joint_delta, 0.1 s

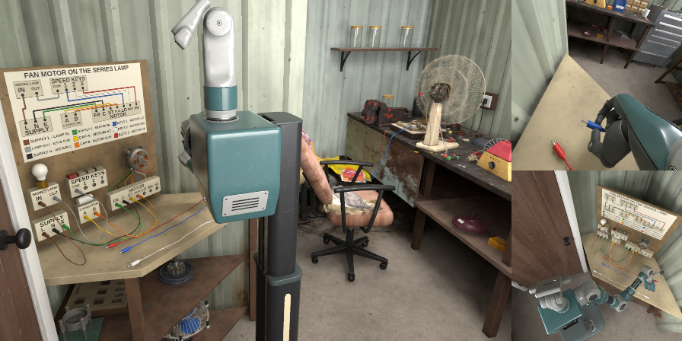R joints -25 24 79 87 -5 -110 134, -76 -667 860, -4 -38 -92, -89 44 -14, 1, tips 18 34 106, 19 57 108, 7 44 63, -10 42 56, -22 41 51. Torso joints 770. Base. Camera 248 788 1520, -31 -88 -35, -94 34 0

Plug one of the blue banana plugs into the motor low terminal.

R488466533585579522404499t501505498i501494496m500501499r499502499l501499500 B500500500
